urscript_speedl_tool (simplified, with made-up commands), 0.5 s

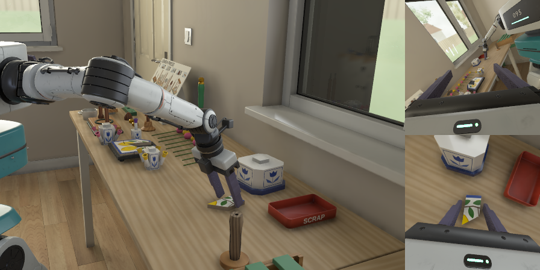R 83 496 1020, 31 92 25, 64 0 -77, 64. L -661 210 1465, 91 7 -40, -39 40 -83, 128. Base. Camera 521, 1 30 96, 100 -2 0

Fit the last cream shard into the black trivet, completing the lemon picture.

right: speedl(in_tool([-0.001, 0.001, 0.001, 0.02, 0.00, 0.01]), a=5)
right: rq_move(180)
left: speedl(in_tool([0.000, 0.000, 0.000, 0.00, 0.00, 0.00]), a=5)
left: rq_move(0)
set_base([0.000, 0.000, 0.000])
